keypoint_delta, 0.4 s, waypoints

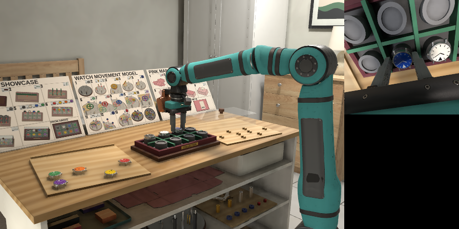R 28 413 1464, 0 100 1, -77 1 -64, 43. Base. Camera 485, 0 23 97, 100 -1 0

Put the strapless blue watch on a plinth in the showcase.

R500504500511500509489500491 B500500500
